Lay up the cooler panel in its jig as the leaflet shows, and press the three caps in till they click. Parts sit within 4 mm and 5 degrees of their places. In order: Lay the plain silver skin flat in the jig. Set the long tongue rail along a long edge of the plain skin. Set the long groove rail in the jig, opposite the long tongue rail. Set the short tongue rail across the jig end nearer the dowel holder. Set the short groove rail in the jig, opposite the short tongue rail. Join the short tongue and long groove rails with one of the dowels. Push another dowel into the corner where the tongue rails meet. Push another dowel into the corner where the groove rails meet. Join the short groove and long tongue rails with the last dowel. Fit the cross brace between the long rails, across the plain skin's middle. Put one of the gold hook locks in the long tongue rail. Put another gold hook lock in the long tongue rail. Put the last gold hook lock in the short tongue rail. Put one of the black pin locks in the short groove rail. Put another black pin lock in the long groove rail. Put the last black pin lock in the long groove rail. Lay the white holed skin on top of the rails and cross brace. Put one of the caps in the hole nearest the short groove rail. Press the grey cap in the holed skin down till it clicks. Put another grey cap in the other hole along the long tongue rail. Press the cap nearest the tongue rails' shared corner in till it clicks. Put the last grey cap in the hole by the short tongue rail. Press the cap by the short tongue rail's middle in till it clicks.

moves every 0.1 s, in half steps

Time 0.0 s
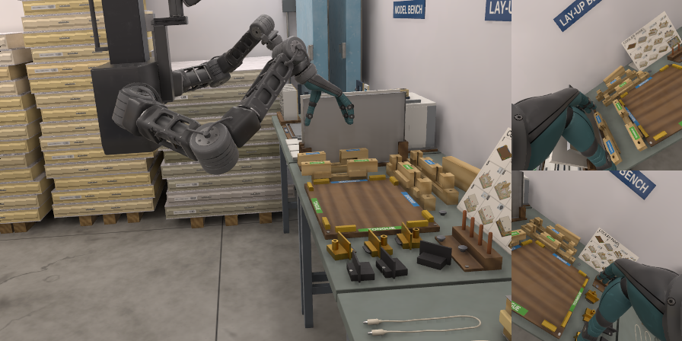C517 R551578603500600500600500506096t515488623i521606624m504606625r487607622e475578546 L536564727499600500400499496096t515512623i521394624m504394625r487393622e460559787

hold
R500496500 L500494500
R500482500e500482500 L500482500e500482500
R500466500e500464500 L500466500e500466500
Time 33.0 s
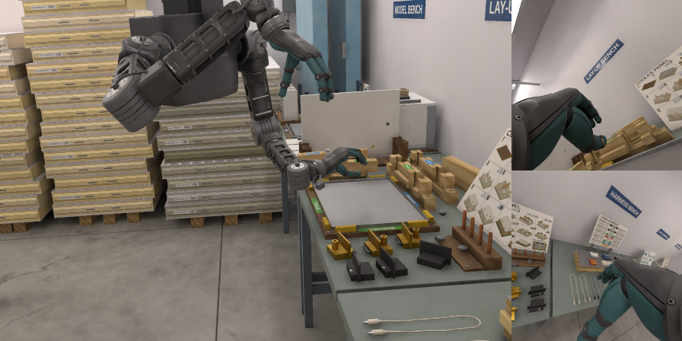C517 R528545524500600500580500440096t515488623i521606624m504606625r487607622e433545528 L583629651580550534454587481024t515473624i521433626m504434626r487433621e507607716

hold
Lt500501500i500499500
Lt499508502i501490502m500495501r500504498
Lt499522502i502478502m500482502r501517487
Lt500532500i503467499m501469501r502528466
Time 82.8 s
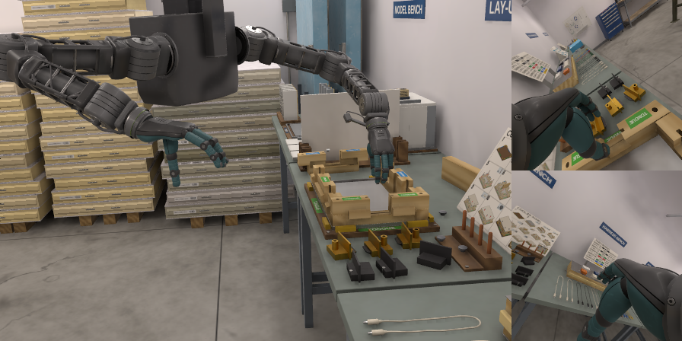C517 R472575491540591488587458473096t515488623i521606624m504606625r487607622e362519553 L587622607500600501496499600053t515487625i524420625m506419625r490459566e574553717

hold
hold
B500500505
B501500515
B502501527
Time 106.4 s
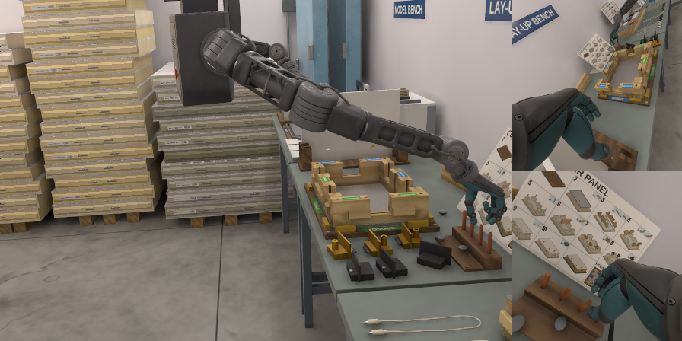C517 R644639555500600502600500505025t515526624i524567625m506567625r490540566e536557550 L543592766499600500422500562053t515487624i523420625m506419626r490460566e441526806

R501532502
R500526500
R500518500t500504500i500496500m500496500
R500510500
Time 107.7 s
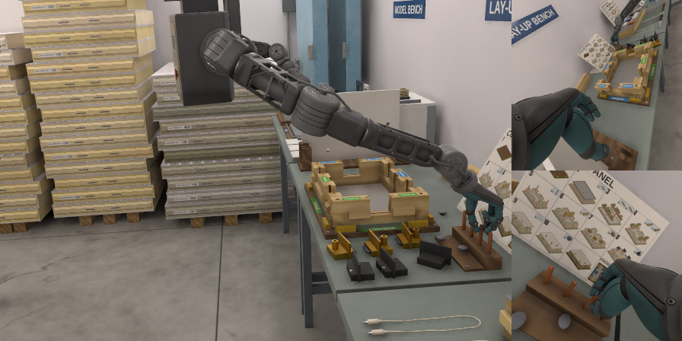C517 R644645555500600502600500505008t515535624i524559626m506557625r490540566e537560553 L543592766499600500422500562053t515487624i523420625m506419626r490460566e441526806

Rt500503501i500494500m500495500
Rt500503500i500495500m500496500
Rt499500500i500498500m500499500
Rt500505498i499498499m500499499r500500499
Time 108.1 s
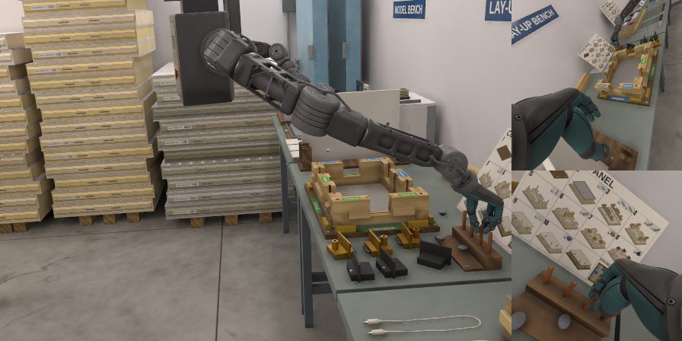C517 R644644555500600502600500505003t515536625i524554626m506554626r490540566e537560553 L543592766499600500422500562053t515487624i523420625m506419626r490460566e441526806

Rt501508497i499497498m500498498r500500497
hold
Rt501508498i499495499m500496499r500500497
Ri499494498m500497499r500500497
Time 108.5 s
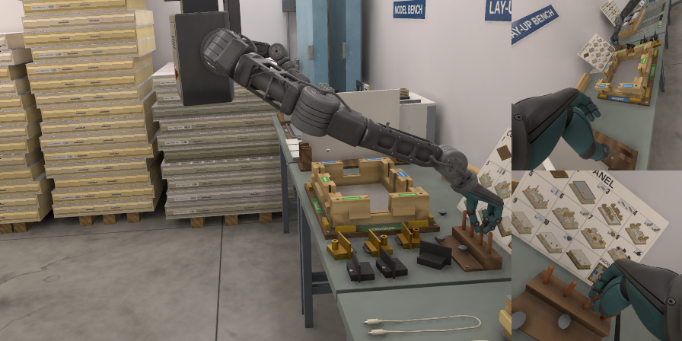C517 R644644555500600502600500505001t515538624i524555626m506553625r490540563e537560553 L543592766499600500422500562053t515487624i523420625m506419626r490460566e441526806

Rt501506498
Rr500500497
R500492500
R500480500
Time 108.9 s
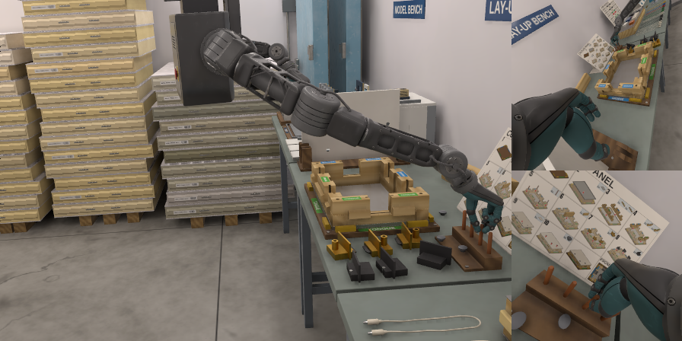C517 R644644555500600502600500505000t515538624i524554625m506553625r490540560e537560553 L543592766499600500422500562053t515487624i523420625m506419626r490460566e441526806

R498470501t501507498i498496499r500501498
R495466504500498500500
R485464515500492500500
R471464528500486500500
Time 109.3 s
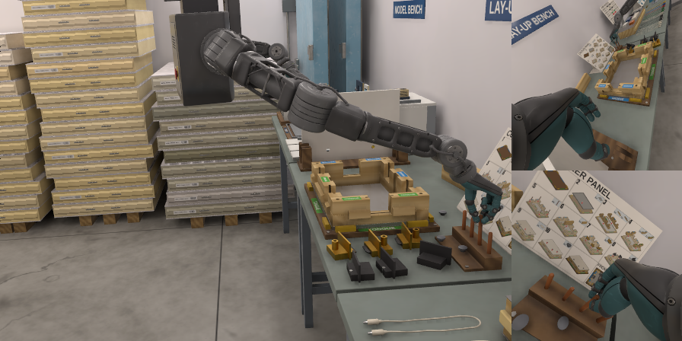C517 R642637557500600502600499507001t515538624i524555626m506552625r490541558e534556548 L543592766499600500422500562053t515487624i523420625m506419626r490460566e441526806

R452470545500480500500
R439476560500472500500
R433478567501470502500
R431476567501468502500
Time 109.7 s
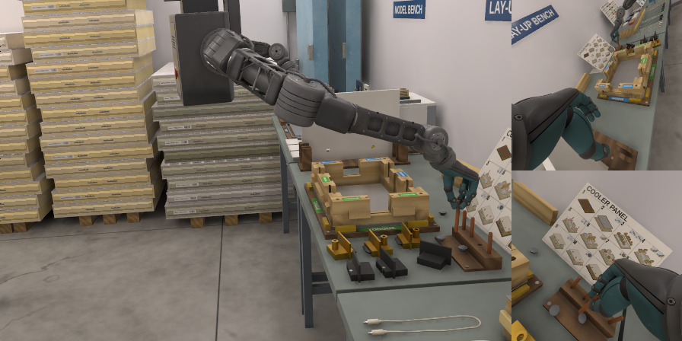C517 R630631569500600501597499526001t515538624i524555626m506552625r490541558e526551539 L543592766499600499422500562053t515487624i523420625m506419626r490460566e441526806

R431476567501468502500
R435476570501466502500
R446470576503460501500
R464464582501454502500e504488498
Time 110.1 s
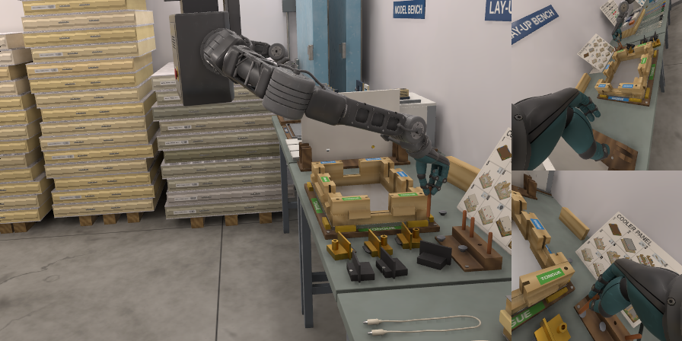C517 R616625584500600501587500550001t515538624i524555626m506552625r490541558e520545534 L543592766499600500422500562053t515487624i523420625m506419626r490460566e441526806

R491460583500448500500e526502515
R516456585500444500500
R529456581501444502500t502507498i499494498m500499500r500501499
R533462571501450502500
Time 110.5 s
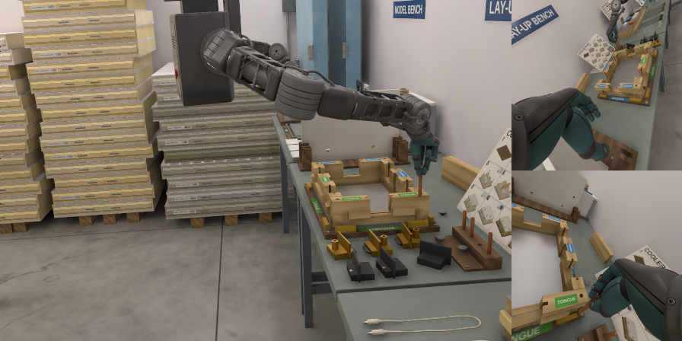C517 R617616602499600501560500580001t515538624i524554626m506553625r490542557e528548540 L543592766499600500422500562053t515487624i523420625m506419626r490460566e441526806

R524484544500468500500
R511506519500486500500
R502512505500494500500
R501508502t501504499i499495498r500500501
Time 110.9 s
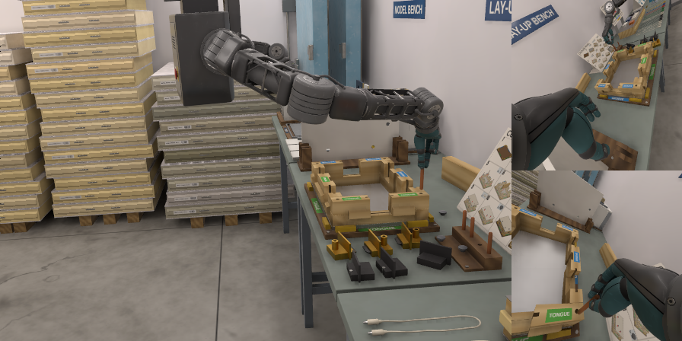C517 R621615608499600501546500589000t516538624i524554626m507553625r490542557e534552545 L543592766499600500422500562053t515487624i523420625m506419626r490460566e441526806

R501504502r500500502
R500504500m500499500
Rt501505499i498496499
hold
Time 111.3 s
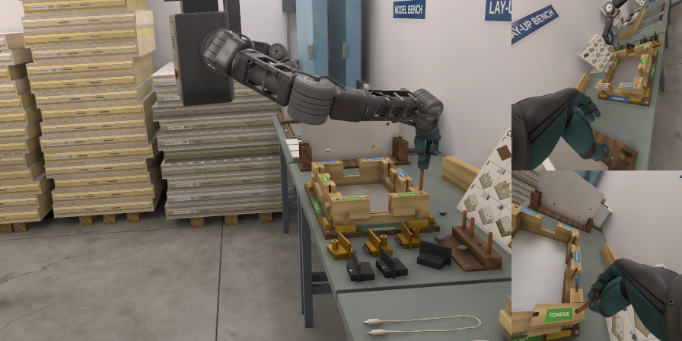C517 R621616608499600501546500589001t515537624i524554626m507553625r490542559e534552546 L543592766499600500422500562053t515487624i523420625m506419626r490460566e441526806

hold
hold
R498508501504500494500
R496514500507500490500
